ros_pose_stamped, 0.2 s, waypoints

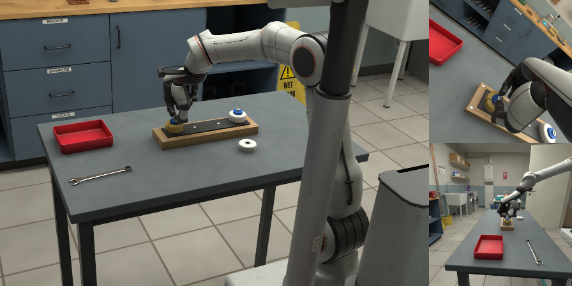R 685 129 72, -1 0 -100, 100 3 -1, 3, tips 25 48 155, 25 85 156, 9 61 105, -14 57 93, -30 55 84. Camera -654 622 791, 79 -37 -49, -39 -92 6
pose: {position: {x: 0.6846, y: 0.1293, z: 0.0718}, orientation: {x: -0.698, y: -0.716, z: 0.002, w: 0.005}}
gripper: {position: 0.0032}
thumb: {thumb_x: 0.0246, thumb_y: 0.0485, thumb_z: 0.1550}
index: {index_x: 0.0252, index_y: 0.0849, index_z: 0.1565}
middle: {middle_x: 0.0089, middle_y: 0.0611, middle_z: 0.1052}
ring: {ring_x: -0.0144, ring_y: 0.0573, ring_z: 0.0935}
little: {little_x: -0.0303, little_y: 0.0554, little_z: 0.0842}

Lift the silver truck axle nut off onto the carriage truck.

pose: {position: {x: 0.6839, y: 0.1292, z: 0.0730}, orientation: {x: -0.776, y: -0.631, z: 0.004, w: 0.001}}
gripper: {position: 0.0034}
thumb: {thumb_x: 0.0246, thumb_y: 0.0486, thumb_z: 0.1550}
index: {index_x: 0.0250, index_y: 0.0840, index_z: 0.1563}
middle: {middle_x: 0.0089, middle_y: 0.0614, middle_z: 0.1052}
ring: {ring_x: -0.0144, ring_y: 0.0573, ring_z: 0.0936}
little: {little_x: -0.0299, little_y: 0.0557, little_z: 0.0842}
